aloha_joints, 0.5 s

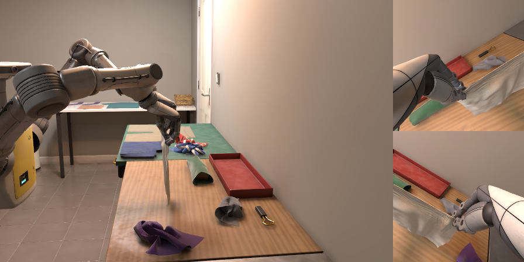R joints 121 65 -98 93 -79 59 -127, 639 -113 284, -1 17 -99, 100 8 0, 0, tips 19 52 133, 27 59 137, 5 47 133, -11 51 131. L joints 143 59 -126 116 99 -39 78, 637 103 284, -2 -18 -98, -100 6 1, 0, tips 17 -44 135, 25 -53 135, 9 -53 136, -11 -52 132. Torso joints 554. Base. Camera 601 -1314 571, 11 97 -21, 99 -11 1
[2.496, 1.029, -2.200, 2.018, 1.720, -0.681, 1.370, 0.00, 0.017, -0.044, 0.135, 0.025, -0.053, 0.135, 0.009, -0.053, 0.136, -0.011, -0.052, 0.132, 2.106, 1.133, -1.708, 1.618, -1.370, 1.028, -2.224, 0.00, 0.019, 0.052, 0.133, 0.027, 0.059, 0.137, 0.005, 0.047, 0.133, -0.011, 0.051, 0.131, 0.554, 0.000, 0.000, 0.000]

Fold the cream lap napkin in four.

[2.496, 1.028, -2.200, 2.018, 1.721, -0.682, 1.368, 0.00, 0.022, -0.079, 0.118, 0.020, -0.034, 0.127, 0.006, -0.043, 0.130, -0.011, -0.052, 0.132, 2.105, 1.134, -1.708, 1.618, -1.370, 1.028, -2.225, 0.00, 0.022, 0.077, 0.119, 0.020, 0.034, 0.127, 0.005, 0.042, 0.131, -0.011, 0.051, 0.132, 0.554, 0.000, 0.000, 0.000]
